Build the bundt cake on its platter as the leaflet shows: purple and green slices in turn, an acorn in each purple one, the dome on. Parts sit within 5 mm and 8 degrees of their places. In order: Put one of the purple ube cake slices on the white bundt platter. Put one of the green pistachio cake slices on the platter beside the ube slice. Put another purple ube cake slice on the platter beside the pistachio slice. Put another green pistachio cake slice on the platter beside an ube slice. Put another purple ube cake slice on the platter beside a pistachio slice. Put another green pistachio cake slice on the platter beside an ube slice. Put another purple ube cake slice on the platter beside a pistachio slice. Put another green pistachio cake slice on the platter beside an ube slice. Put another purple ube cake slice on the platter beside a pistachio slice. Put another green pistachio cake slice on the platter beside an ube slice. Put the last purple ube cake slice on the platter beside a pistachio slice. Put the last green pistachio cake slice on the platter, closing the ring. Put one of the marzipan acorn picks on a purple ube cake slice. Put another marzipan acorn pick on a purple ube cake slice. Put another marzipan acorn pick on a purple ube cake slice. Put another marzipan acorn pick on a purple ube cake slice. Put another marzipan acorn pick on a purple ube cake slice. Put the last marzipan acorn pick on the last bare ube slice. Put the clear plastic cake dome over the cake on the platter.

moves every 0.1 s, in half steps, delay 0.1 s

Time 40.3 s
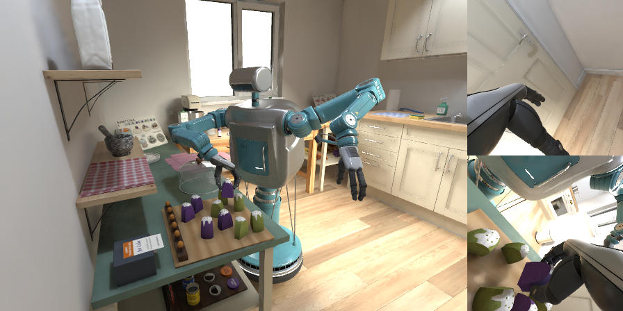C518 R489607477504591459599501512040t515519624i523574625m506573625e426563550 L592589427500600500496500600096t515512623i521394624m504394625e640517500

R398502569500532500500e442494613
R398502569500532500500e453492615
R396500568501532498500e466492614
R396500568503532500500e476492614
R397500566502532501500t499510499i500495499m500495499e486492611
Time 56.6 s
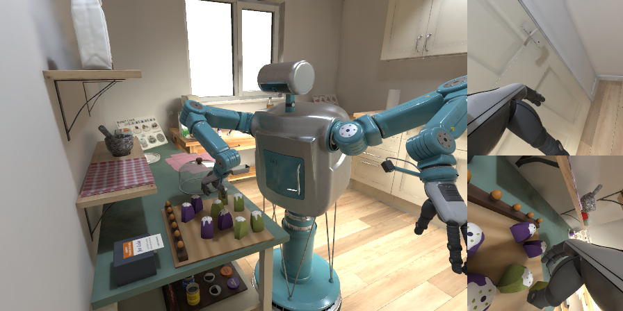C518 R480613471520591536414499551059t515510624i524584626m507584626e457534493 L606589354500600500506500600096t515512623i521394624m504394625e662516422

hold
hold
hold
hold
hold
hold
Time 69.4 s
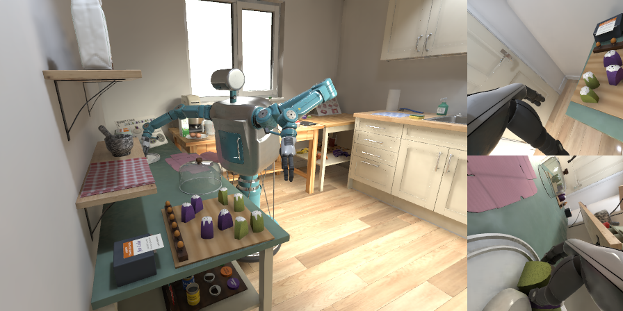C518 R333627659461590481538497408053t514513624i524581626m507581626e402554695 L549589466500600500507500600096t515512623i521394624m504394625e605516534

R500496500t501498500i500502500m500502500
R500476500t501496500i500503500m500503500
R504454498498500499500
R524434491500502497500t500498500
R545428479501504496500
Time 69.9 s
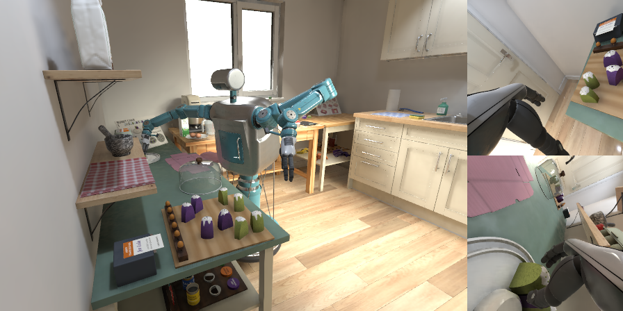C518 R334621659462590480538496408060t515509624i524584626m507584626e404554697 L549589466500600500507500600096t515512623i521394624m504394625e605516534

R560448455502508494500
R568476431504512491500
R567492412504514488500
R561496406504516488500
R561500406502516487500
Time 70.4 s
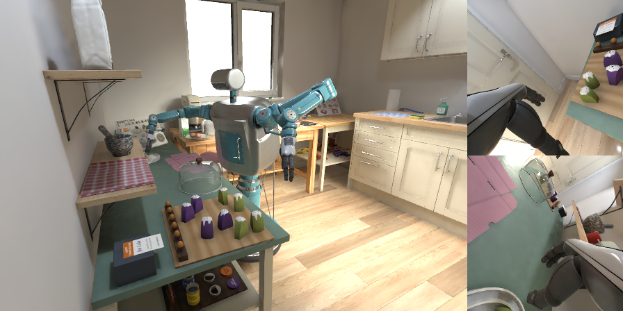C518 R350611643466593487528497404061t515509624i524584626m507584626e415556708 L549589466500600500506500600096t515512623i521394624m504394625e605516534

R561502411501516488500
R550508425500514490500
R536512444500510493500
R518508471
R507502490500500497500
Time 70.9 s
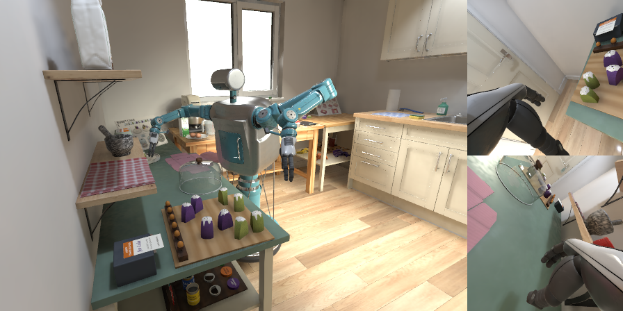C518 R363613623473596493516498401061t515509624i524584626m507584626e412554705 L549589466500600500507500600096t515512623i521394624m504394625e605516534

hold
hold
B500501501
B502510505
B504524513
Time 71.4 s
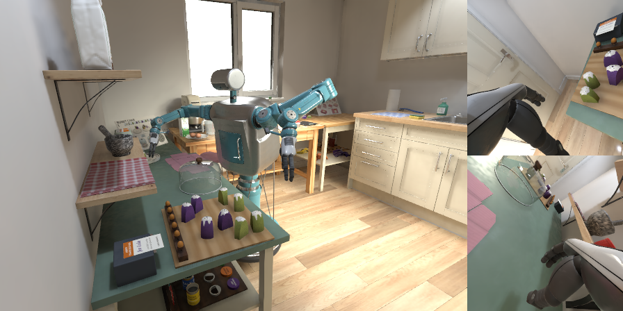C518 R363613622474596493517497401061t515509624i524584626m507584626e412554705 L550589466500600500506500600096t515512623i521394624m504394625e605516534

B505538521
B506547526
B507547525
B506539521
B503526514
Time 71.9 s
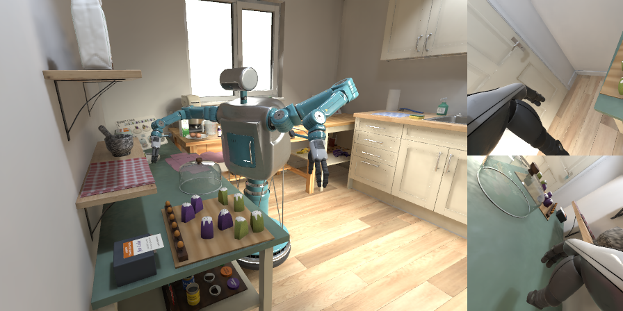C518 R379613588474596491526497403061t515509624i524584626m507584626e419554674 L579589449500600500497500600096t515512623i521394624m504394625e628516522

hold
hold
hold
hold
hold
